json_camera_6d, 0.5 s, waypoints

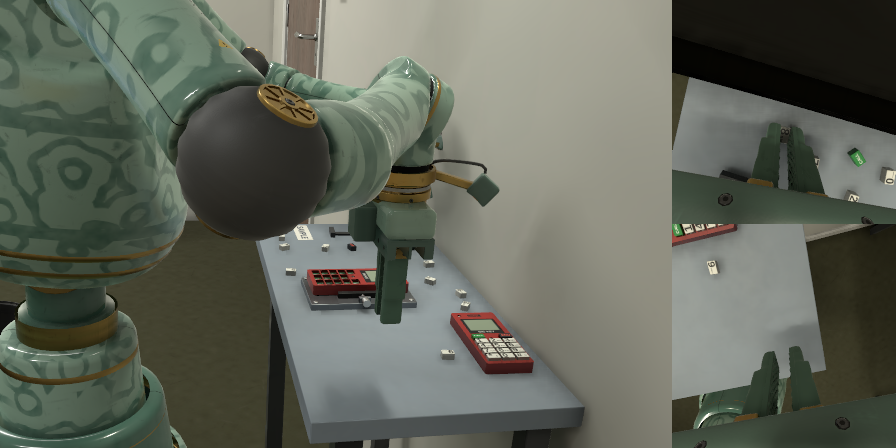R 54 86 766, -6 95 31, 19 31 -93, 12. L 136 13 1265, 21 91 37, 24 32 -92, 9. Base. Camera 1196, 6 -95 -31
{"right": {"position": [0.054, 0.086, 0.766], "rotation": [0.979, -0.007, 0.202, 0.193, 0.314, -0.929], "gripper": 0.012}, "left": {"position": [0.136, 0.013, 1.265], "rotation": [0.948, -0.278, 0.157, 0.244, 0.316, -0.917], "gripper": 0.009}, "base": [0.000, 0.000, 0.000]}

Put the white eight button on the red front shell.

{"right": {"position": [0.054, 0.086, 0.766], "rotation": [0.979, -0.007, 0.202, 0.193, 0.314, -0.929], "gripper": 0.012}, "left": {"position": [0.131, -0.018, 1.242], "rotation": [0.981, -0.191, -0.046, 0.031, 0.381, -0.924], "gripper": 0.007}, "base": [0.000, 0.000, 0.000]}
